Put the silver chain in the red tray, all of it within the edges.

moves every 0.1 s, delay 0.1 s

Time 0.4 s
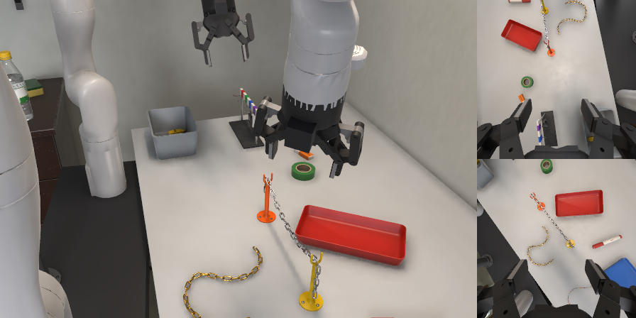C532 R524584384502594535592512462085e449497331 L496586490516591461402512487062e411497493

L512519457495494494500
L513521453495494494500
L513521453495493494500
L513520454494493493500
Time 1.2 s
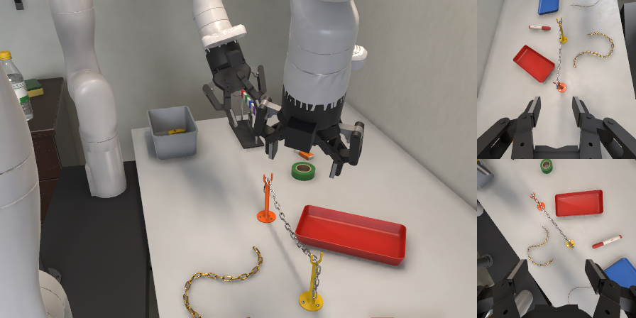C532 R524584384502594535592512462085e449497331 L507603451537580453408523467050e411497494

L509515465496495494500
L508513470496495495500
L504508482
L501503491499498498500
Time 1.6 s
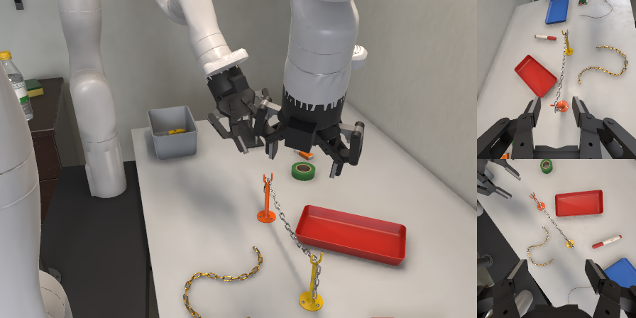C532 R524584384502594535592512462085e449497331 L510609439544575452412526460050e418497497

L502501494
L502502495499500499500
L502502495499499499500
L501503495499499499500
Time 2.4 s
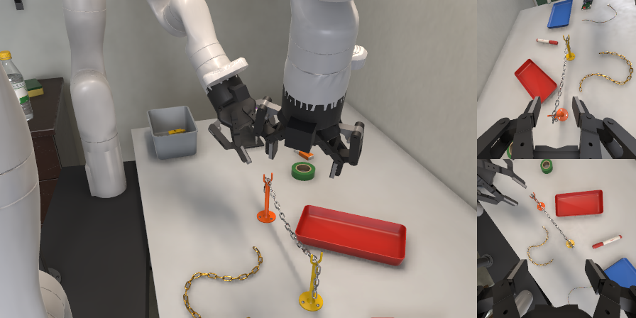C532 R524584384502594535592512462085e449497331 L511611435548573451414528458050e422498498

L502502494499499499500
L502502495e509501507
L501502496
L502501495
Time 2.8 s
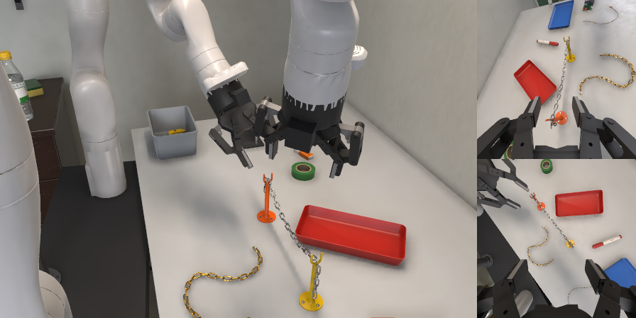C532 R524584384502594535592512462085e449497331 L512611433549572451414528457050e425498501

L502501493499499499500
L502500493498499498500e508502505
L502502496499499499500
L501503496
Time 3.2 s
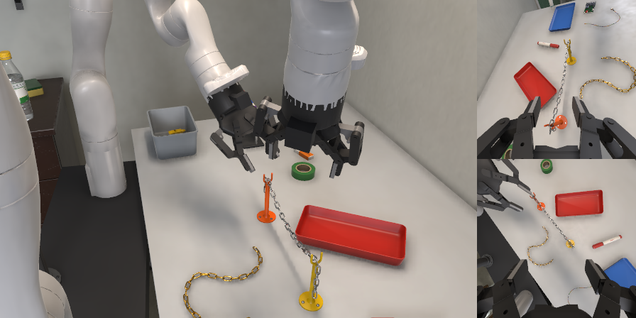C532 R524584384502594535592512462085e449497331 L513612430550571450415529455050e429499502

L499505495
L499507495500499500500
L501506494
L503502494499498498500
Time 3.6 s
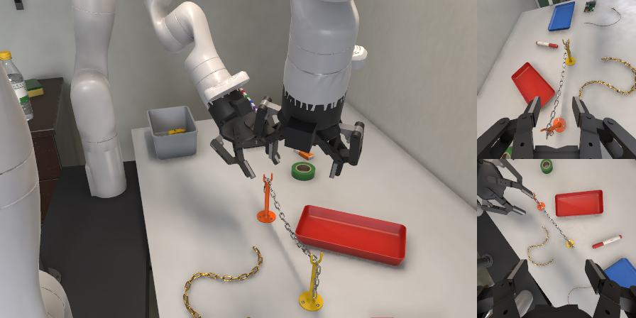C532 R524584384502594535592512462085e449497331 L513615428550571451415528455050e432499499

L503501494498498498500
L503502493
L503503494499499499500
L502504494499499499500
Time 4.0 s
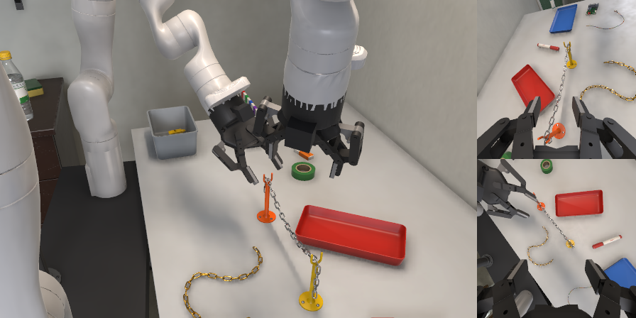C532 R524584384502594535592512462085e449497331 L514616425553569450417529453050e432499493

L502504494499499499500e501501482
L502504494499499499500e499501480
L502503494499499499500e499501482
L502504494500498499500e500501482
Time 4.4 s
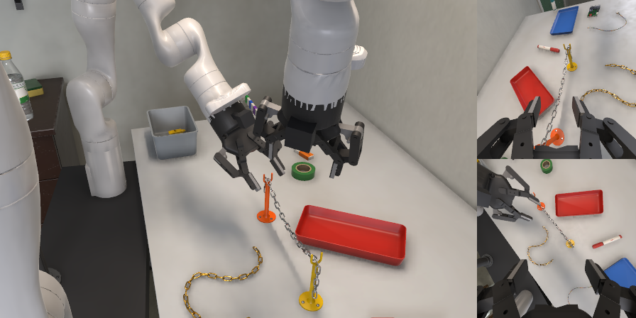C532 R524584384502594535592512462085e449497331 L515618422554567450418529451050e433499485

L502504494e500502482
L503506493499499499500e502503479
L507518491e513509464
L509532487500500499500e524516448
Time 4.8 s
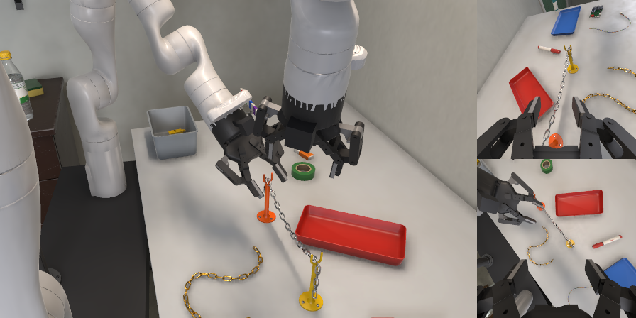C532 R524584384502594535592512462085e449497331 L517622419555567450419530450050e435501474

L509531489e523518451
L507522493e516516464
L504512497e508510479
hold
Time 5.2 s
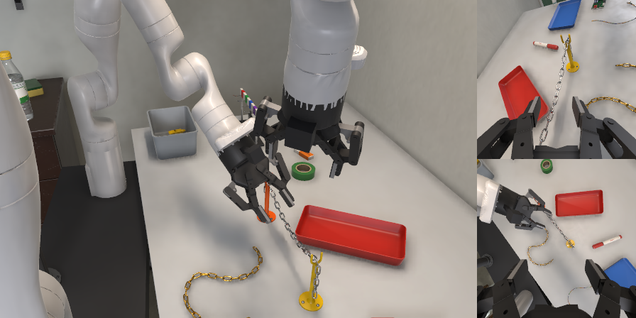C532 R524584384502594535592512462085e449497331 L520633415556566450419531450050e443508458

hold
L500500500
hold
L503504497
L508509493e506510481
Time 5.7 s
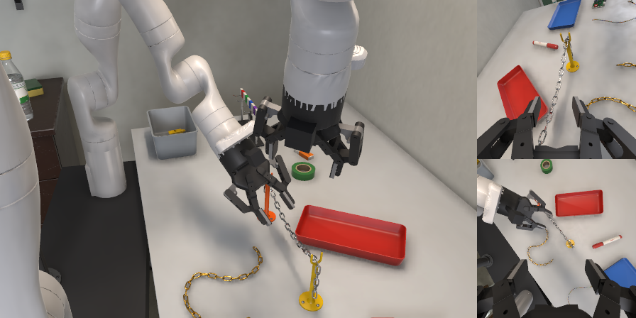C532 R524584384502594535592512462085e449497331 L520633415556566450419531450050e443508457

L512514489e508516469
L515517487e509521463
L514516488e507521465
L510512491500500500460e503518472
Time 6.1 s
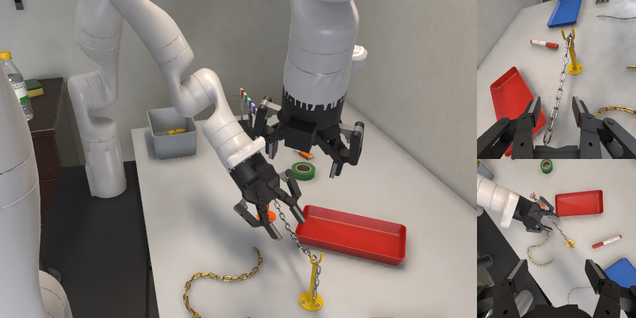C532 R524584384502594535592512462085e449497331 L526640410556567450419530450050e447516443

L505507494500500500460e500512481
L503503498500500500460e498507489
Le498503494
L500500500
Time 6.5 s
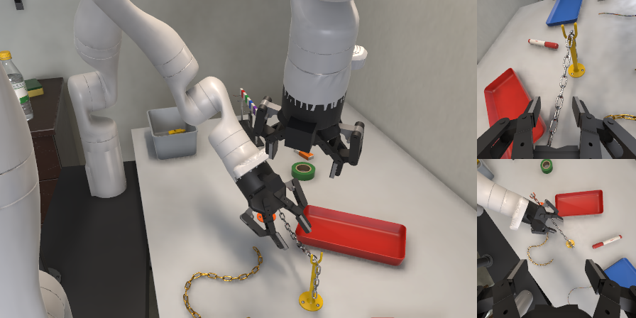C532 R524584384502594535592512462085e449497331 L528642408556567450419530450050e446520437

hold
hold
hold
L500500500500500500460
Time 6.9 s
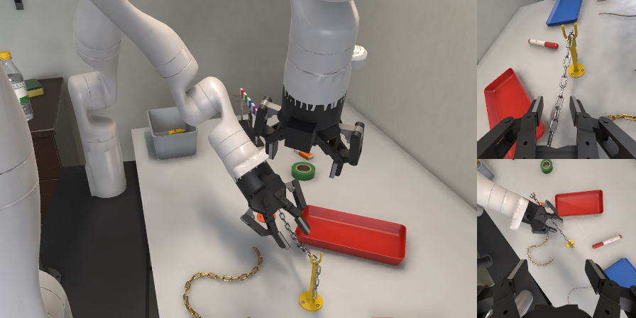C532 R524584384502594535592512462085e449497331 L528642408556567450419530450029e446520437

L500500500500500500471
hold
hold
hold
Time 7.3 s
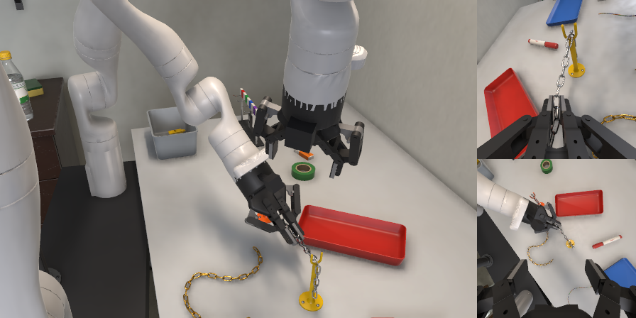C532 R524584384502594535592512462085e449497331 L528642408556567450419530450008e446520437

hold
hold
L500498500
L500492501
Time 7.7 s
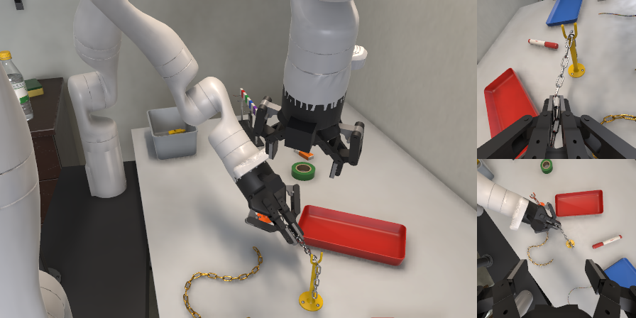C532 R524584384502594535592512462085e449497331 L528641408556566450419530450008e446520437

L500483501500499500500e486490506
L500472500499498500500
L501463500498497500500
L502457503497495502500
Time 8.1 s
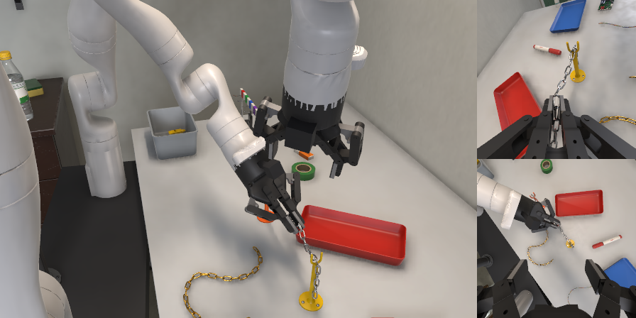C532 R524584384502594535592512462085e449497331 L528630409557565451420530447008e438512445

L502456502496493503500
L503461502497493502500
L502470502497495502500
L502473502497495502500
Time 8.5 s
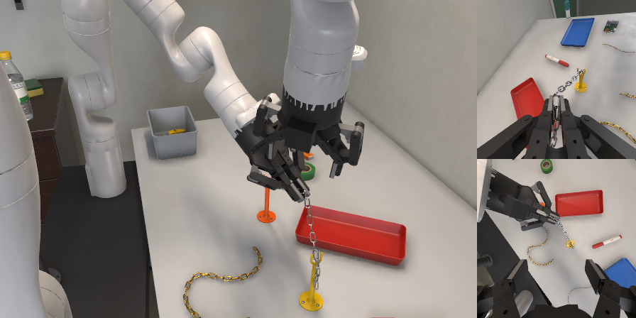C532 R524584384502594535592512462085e449497331 L529614409559565452425524439008e431503462

L502477502498496501500
L501485501499497501500
L501491501499498501500
L500491500499499501500
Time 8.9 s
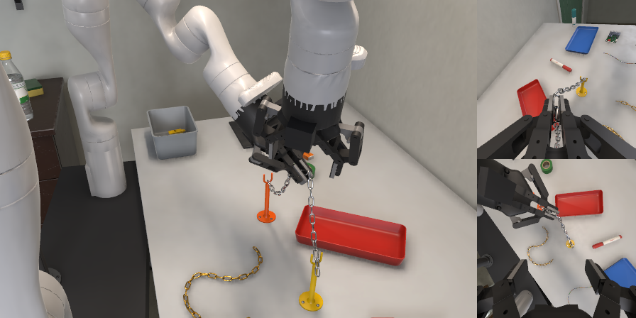C532 R524584384502594535592512462085e449497331 L529606410561565454428521434008e429501471

L500492501499499501500
L501491500499499500500
L501493501499498500500
L501491500
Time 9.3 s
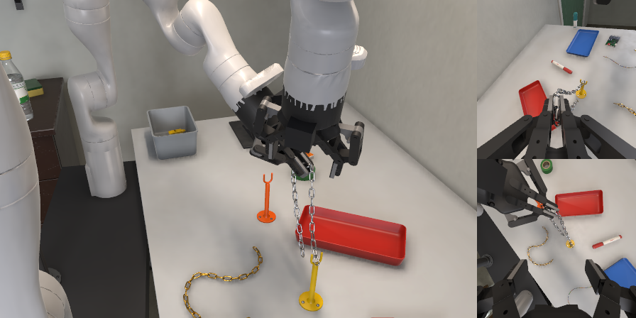C532 R524584384502594535592512462085e449497331 L530602410561564454429519432008e428500475

L500491500499499501500
L501492501499498501500
L501490501
L502492502499497501500
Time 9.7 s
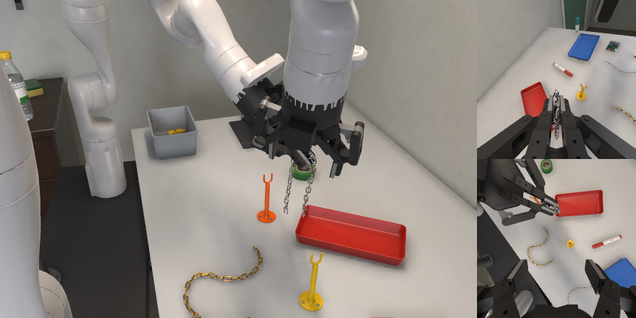C532 R524584384502594535592512462085e449497331 L530599411562564454430518431008e426499476

L506488505498495502500
L509486509497494502500
L511485511496494502500
L514487513496494502500e496500495
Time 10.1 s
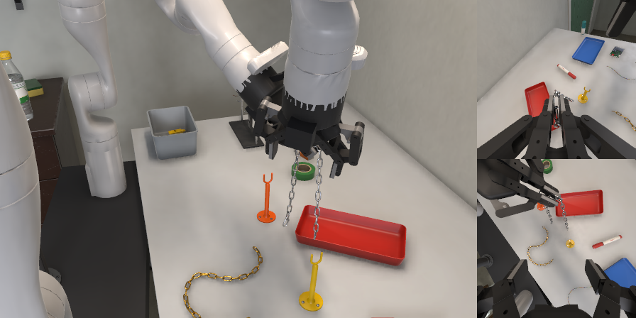C532 R524584384502594535592512462085e449497331 L534592414564564456436513425008e422499476

L521499519496492503500
L527506525494491503500
L528510527494491503500
L524509523495493502500
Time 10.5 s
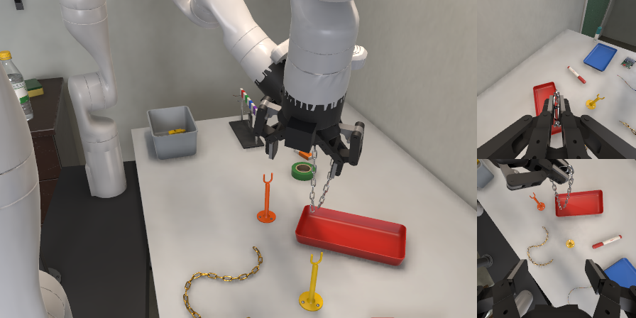C532 R524584384502594535592512462085e449497331 L544594424566564460445504416008e427500472

L518509517497495502500
L511506512498496501500
L505501505
hold
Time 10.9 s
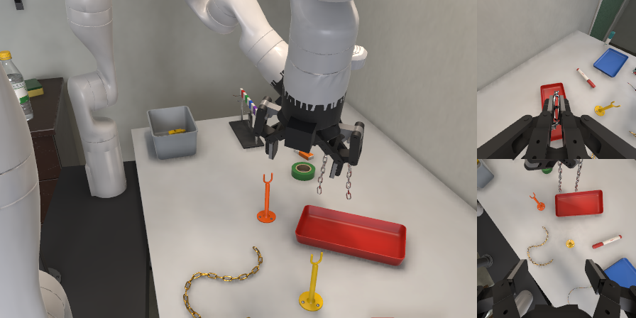C532 R524584384502594535592512462085e449497331 L550597429567563462450500413008e432501471

hold
hold
hold
hold
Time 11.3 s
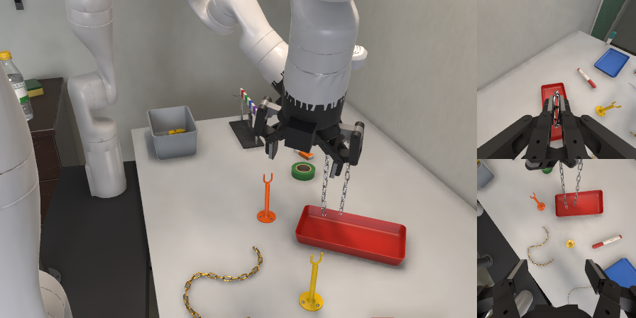C532 R524584384502594535592512462085e449497331 L550597429567563462450500413008e432501471

hold
hold
hold
hold
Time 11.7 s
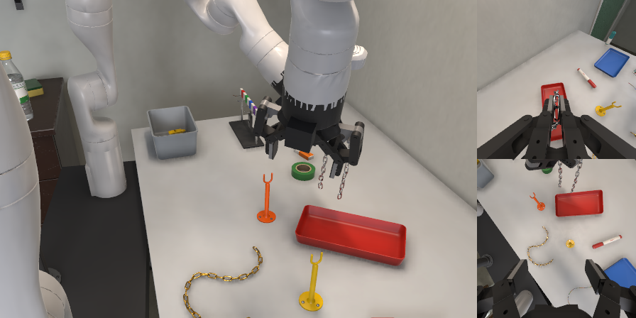C532 R524584384502594535592512462085e449497331 L550597429567563462450500413008e432501471

hold
hold
hold
hold
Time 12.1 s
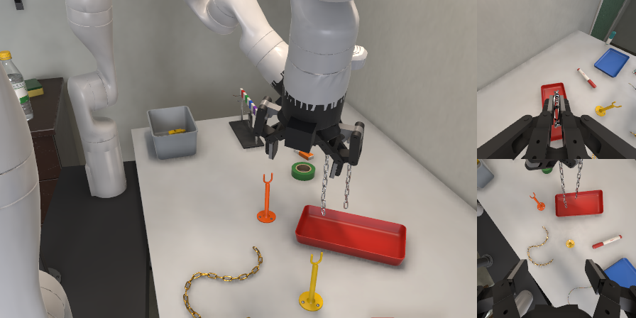C532 R524584384502594535592512462085e449497331 L550597429567563462450500413008e432501471

hold
hold
hold
hold
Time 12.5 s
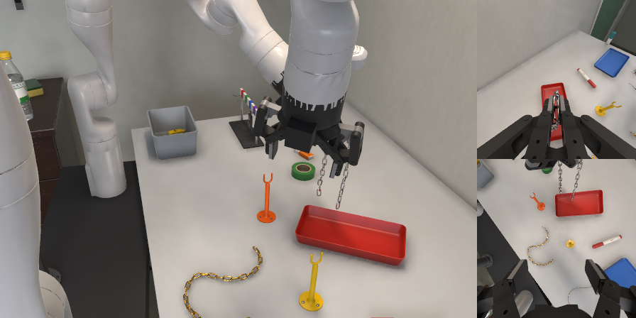C532 R524584384502594535592512462085e449497331 L550597429567563462450500413008e432501471

hold
L500502500
L500509500
L500517499
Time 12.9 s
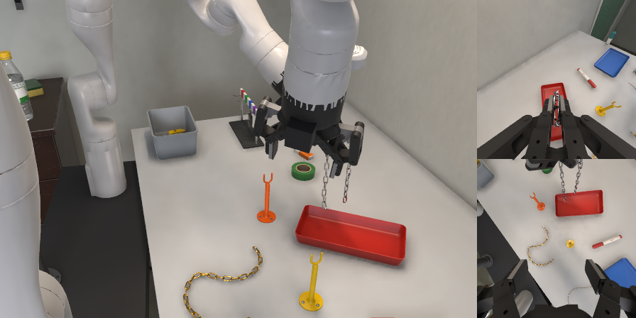C532 R524584384502594535592512462085e449497331 L550598429567564462450500413008e433501470

L500521499500500500500e511505489
L501521499e511507482
L501523499e511509477
L505525498500500500500e515513473
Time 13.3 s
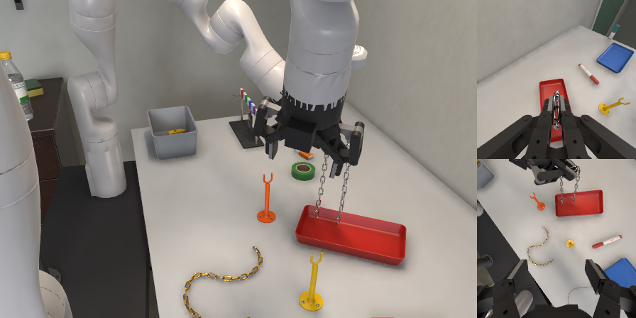C532 R524584384502594535592512462085e449497331 L550608428567564462450500413008e438504463

L509531497e521517468
L514532495
L516530494
L518529494
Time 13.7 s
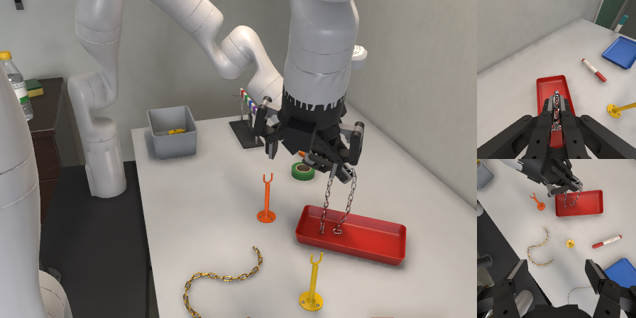C532 R524584384502594535592512462085e449497331 L555622426566564462450500413008e448513450

L519529494
L519530493
L518530493
L517529493
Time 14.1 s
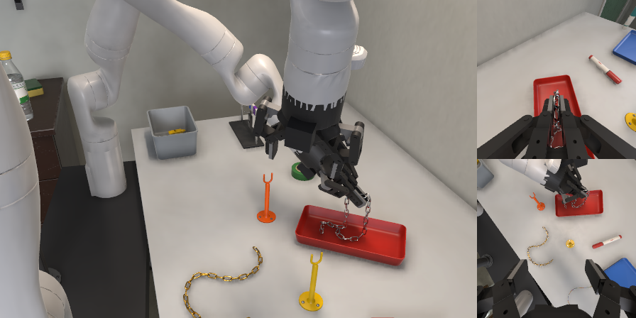C532 R524584384502594535592512462085e449497331 L564635423566564462450500413008e460525439

L517528494
L514525495
L508521497
L503516499
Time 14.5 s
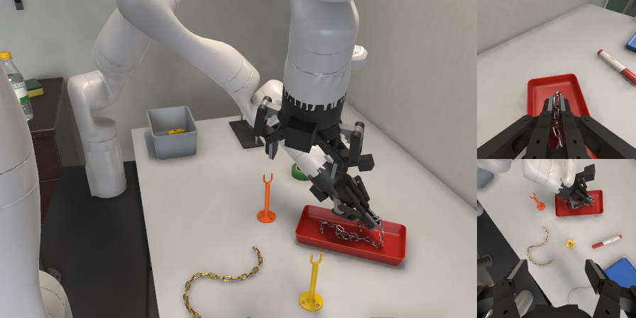C532 R524584384502594535592512462085e449497331 L569646421566564462450500413008e467536433

L501515500
L500510500
hold
hold
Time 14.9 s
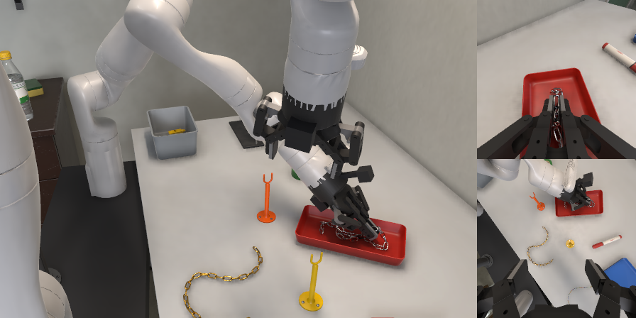C532 R524584384502594535592512462085e449497331 L570650421567564462450500413008e469540430

hold
hold
hold
hold
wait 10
